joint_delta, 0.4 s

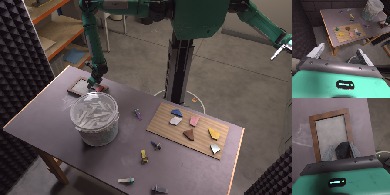R joints 62 102 -109 108 -123 67 147, 210 -708 46, -28 -40 -87, -83 56 0, 53. L joints 33 51 -2 112 -84 89 -24, 556 316 386, 34 -70 -63, -88 -47 5, 110. Torso joints 813. Base. Camera 1322 -503 1149, -65 10 -76, 15 99 0

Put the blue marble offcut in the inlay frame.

R502522521525496517476500 L499500501500500500500500 B500500500
